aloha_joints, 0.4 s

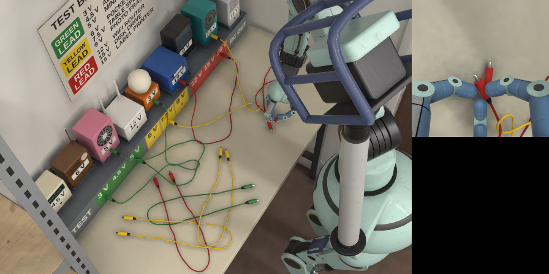R joints 32 35 128 -130 -31 75, 305 -110 23, 4 37 -93, 91 38 19, 14, tips 0 -14 132, 14 7 133, -12 7 132. Torso joints 287. Base. Camera -163 806 1541, 34 -41 -84, -83 -55 -7
[0.560, 0.619, 2.232, -2.266, -0.540, 1.316, 0.10, 0.000, -0.014, 0.132, 0.014, 0.007, 0.133, -0.012, 0.007, 0.132, 0.287, 0.000, 0.000, 0.000]

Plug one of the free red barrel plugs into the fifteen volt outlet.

[0.560, 0.611, 2.232, -2.277, -0.546, 1.329, 0.00, 0.000, -0.013, 0.132, 0.008, 0.006, 0.130, -0.009, 0.006, 0.131, 0.287, 0.000, 0.000, 0.000]
